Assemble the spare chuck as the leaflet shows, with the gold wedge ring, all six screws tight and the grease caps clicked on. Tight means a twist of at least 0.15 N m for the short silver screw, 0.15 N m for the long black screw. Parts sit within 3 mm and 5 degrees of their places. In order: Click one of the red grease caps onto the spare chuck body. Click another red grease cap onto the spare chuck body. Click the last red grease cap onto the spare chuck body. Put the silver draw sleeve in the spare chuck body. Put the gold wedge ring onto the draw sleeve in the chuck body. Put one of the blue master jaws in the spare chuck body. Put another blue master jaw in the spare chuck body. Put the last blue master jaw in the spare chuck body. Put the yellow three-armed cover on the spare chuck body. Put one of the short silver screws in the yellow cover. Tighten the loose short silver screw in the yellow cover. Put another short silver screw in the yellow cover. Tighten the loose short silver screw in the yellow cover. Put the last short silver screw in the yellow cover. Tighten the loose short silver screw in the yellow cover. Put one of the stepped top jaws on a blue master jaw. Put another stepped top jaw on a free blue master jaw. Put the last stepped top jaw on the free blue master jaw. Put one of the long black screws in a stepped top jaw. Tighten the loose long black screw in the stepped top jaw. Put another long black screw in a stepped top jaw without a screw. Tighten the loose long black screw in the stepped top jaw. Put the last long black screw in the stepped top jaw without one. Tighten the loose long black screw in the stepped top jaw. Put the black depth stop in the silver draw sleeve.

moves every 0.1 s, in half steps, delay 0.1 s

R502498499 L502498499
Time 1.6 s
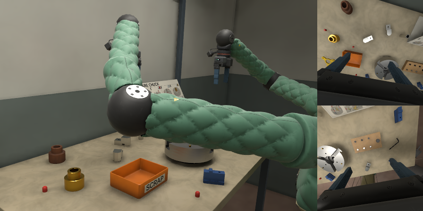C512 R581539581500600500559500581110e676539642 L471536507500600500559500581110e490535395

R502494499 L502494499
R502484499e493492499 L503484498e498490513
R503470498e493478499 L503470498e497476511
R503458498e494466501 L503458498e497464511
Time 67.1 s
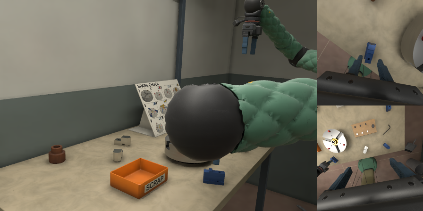C512 R606502563500600500559500581110e701501624 L555595465499600500513500599044e521526344

L499548498
L502536499
L502520499
L502506499
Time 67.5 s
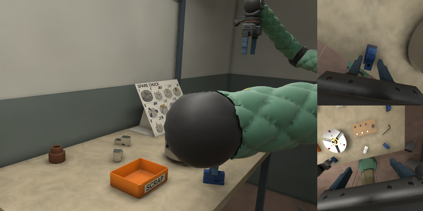C512 R606502563500600500559500581110e701501624 L555604465500600500514500599044e521529345

hold
hold
L502496499500500500460
L502496499500500500460
L502498499500500500460
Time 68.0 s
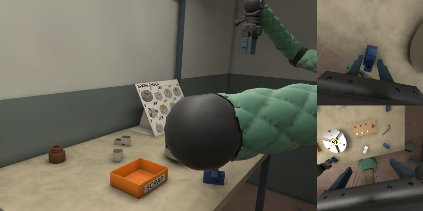C512 R606502563500600500559500581110e701501624 L555605465500600500514500599044e521530345

L502498499500500500460
hold
hold
L502496499
L502486499
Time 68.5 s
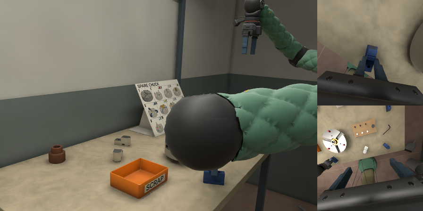C512 R606502563500600500559500581110e701501624 L554605465500600500514500599023e521530345

L502474499
L503452501
L503436501
L503444501
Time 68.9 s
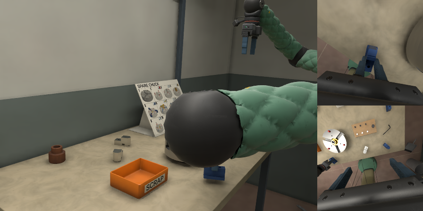C512 R606502563500600500559500581110e701501624 L554599465501600500514500599023e521528344

L503460501
L503478501
hold
hold
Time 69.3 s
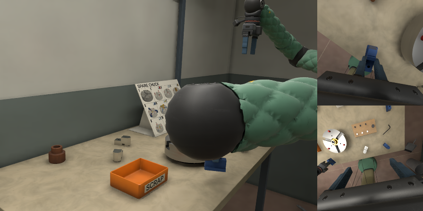C512 R606502563500600500559500581110e701501624 L555593465501600500514500599023e521525344

hold
L508492509500506500500e492498518
L516488523500512500500e486494540
L526482545500520500500e479498567
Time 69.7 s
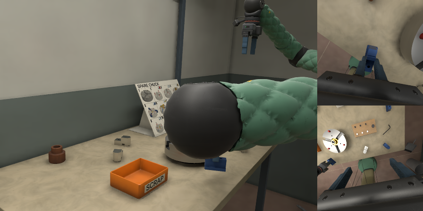C512 R606502563500600500559500581110e701501624 L555593466501600500517500599023e521525345

L536480567501528502500e472496592
L543480584501536502500e470496614
L546480593500542500500e474500628
L546490589500540500500e480502622
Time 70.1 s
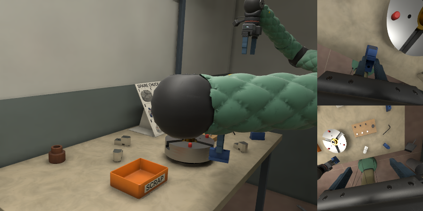C512 R606502563500600500559500581110e701501624 L561590479500600500535500594023e515524362

L540500574503534501500e489506603
L526508545503522501500e495512565
L514512520502512499500e500514537
L504508502e502510515
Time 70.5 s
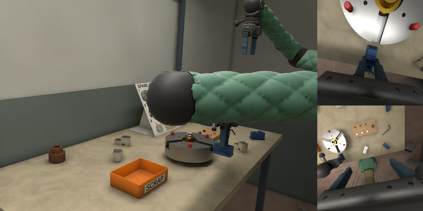C512 R606502564500600500559500581110e701501624 L569592496500600500558500581023e512524383

hold
L501496497
hold
hold
L495494503498500501500
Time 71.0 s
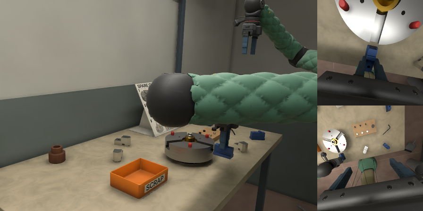C512 R606502564500600500559500581110e702501624 L570593496500600501559499581023e512525384

L490494506
L484494509
L483494510
L482494513
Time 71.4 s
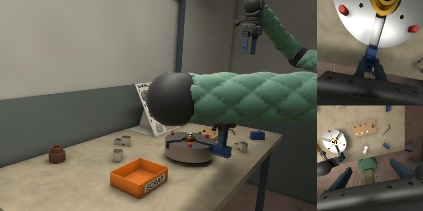C512 R606502564500600500559500581110e701501624 L567593498500600500559500581023e512525385

L475494517
L465494524
L460494530
L460494530e499500519
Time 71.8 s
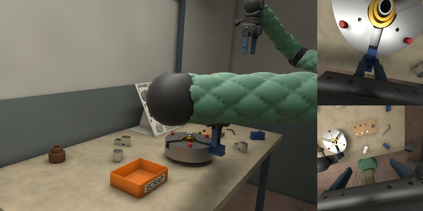C512 R606502564500600500559500581110e701501624 L563593501500600500559500581023e512525387

L464494525e500496521
L473494518
L485494511
hold
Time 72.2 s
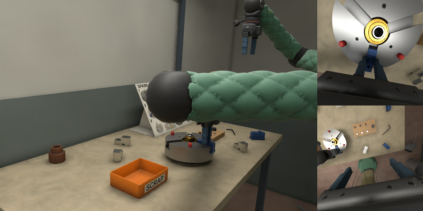C512 R606502564500600500559500581110e702501624 L553593507500600500559500581023e512524389

hold
hold
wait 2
L502494496
hold
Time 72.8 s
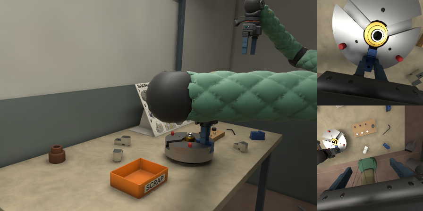C512 R606502564500600500559500581110e702501624 L553593508500600500559500581023e512525390

L501494497
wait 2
L501498497500498500514
L501498497500498500513
hold
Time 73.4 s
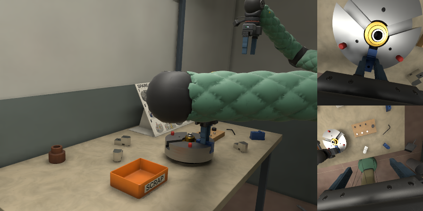C512 R606502564500600500559500581110e702501624 L553593508500600500558500581023e512525389

hold
hold
hold
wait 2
R507508501500510500497e510500501 L501480497
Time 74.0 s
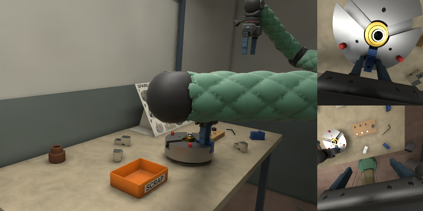C512 R606502564500600500559500581110e702501624 L553593508500600500558500581036e512525389

R513526506500524500490e535484501 L500462496
R524552514500548500500e569466500 L489450481
R535574521501568502490e587470499 L475450461
R543594526501582502500e584506503 L452456433
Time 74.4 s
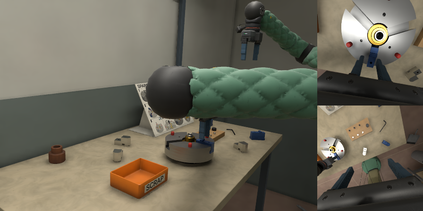C512 R609511567501600500578499562091e711496624 L551585505500600500558500581036e512522387

R545606530500590500490e572538505 L433462411
R546614532500596500500e571548503 L423470397
R545616534500598500490e572548501 L421474393
R547616533500598500500 L422478395
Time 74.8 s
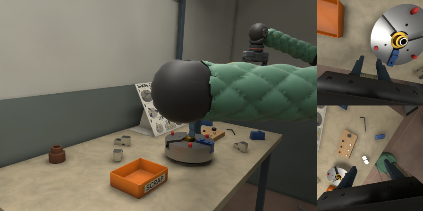C512 R619535574500600500600500499071e730501625 L537578486500600500558500581036e515518365

R547612533501596502491 L423480397
R548616532501596502500 L422486395e536500397
R546612532500592500490 L424488396e537496412
R546616532500592500500 L425496397e538502414
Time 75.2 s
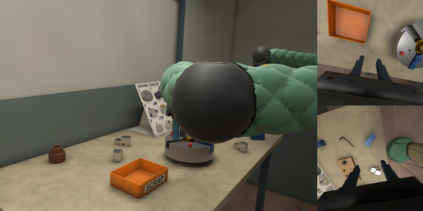C512 R629560581500600500574500433052e746511623 L520575464500600500558500581036e523517340

R544614533500590500494 L434508409e535506432
R537604529500580500500 L454518439
R533598525500568500500 L475524464499500503500
R523570517501546502500 L490514487
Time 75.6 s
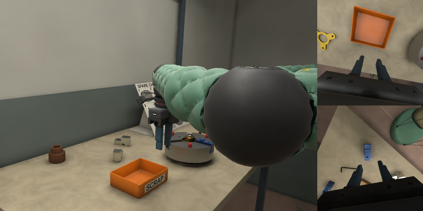C512 R638584588501600499520499402045e758519621 L508577447500600500558500581036e531518324

R514546508503526501500
R506520503 L503496501500500500500
R503504501500502500503
Re493494504
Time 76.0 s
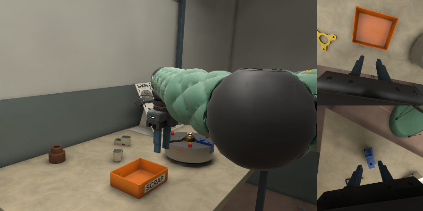C512 R640594590500600500503500400045e762523620 L507579446500600500558500581036e532518322

R501496497500500500495
hold
hold
L502498499
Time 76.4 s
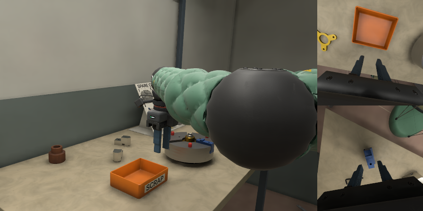C512 R640593590500600500503500400043e761522620 L507579446500600500558500581036e532518322

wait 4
R503496498
R505494497
hold
hold
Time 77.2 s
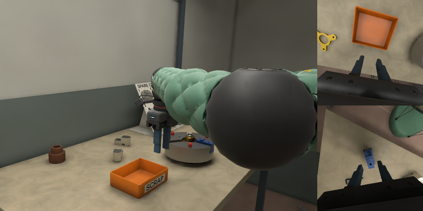C512 R640593590500600500503500400043e762522619 L507579446500600500558500581036e532518322

hold
R500514500
R501532502
R501548502
R501552502501498502500
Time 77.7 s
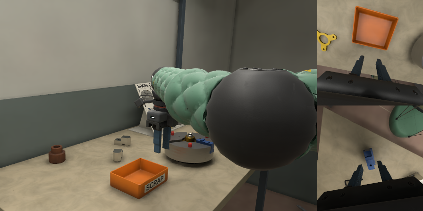C512 R640597590500600500503500400043e761523620 L507579446500600500558500581036e532518322

R500540500
R502520499
hold
hold
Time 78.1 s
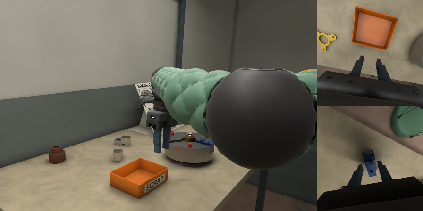C512 R640606590500600500504500400043e760525620 L507579446500600500558500581036e532518322

R502496499500500500460
R502498499500500500460
R500498500500500500460
R502498499500500500474
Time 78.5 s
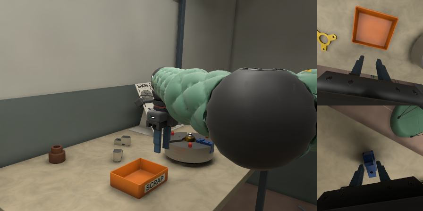C512 R640606590500600500504500400026e761525620 L507579446500600500558500581036e532518322

R502496499
R502486499
R502474499
R501452497
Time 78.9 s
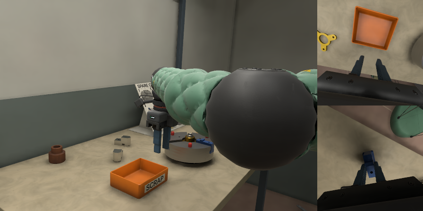C512 R640605590500600500504500400023e761525620 L507579446500600500558500581036e532518322

R501436497
R501442497e495484503
R502462499e490484503
R500478500e490496503 L501498497
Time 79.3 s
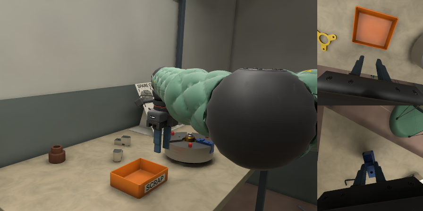C512 R640594590500600500504500400023e762522619 L507579446500600500558500581036e532518322

Re489498504
hold
hold
R490492494500506500500
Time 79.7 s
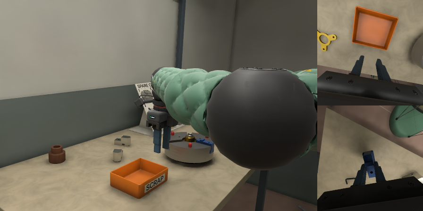C512 R640593590500600500504500400023e762521619 L507579446500600500558500581036e532518322

R472490488500514500500
R447490480500528500500
R424488472500540500500
R404488465500548500500
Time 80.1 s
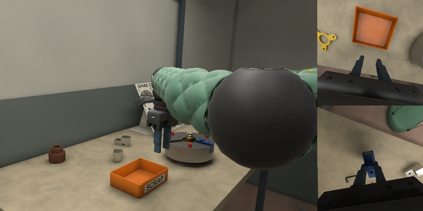C512 R631593587500600500488500401023e754521622 L507579446500600500558500581036e532518322

R392486460501552502500
R389486459501556502500e362502516
R392486460500556500500e363496509
R392484460500556500500
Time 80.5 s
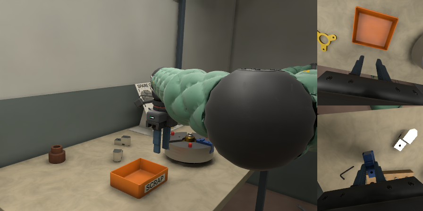C512 R608591579500600500450500413023e729522626 L507579446500600500558500581036e532518322

R392486460501556502500
R393488462501556502500
R393488462501556502500e373504483
R393490462501556502500e373504475
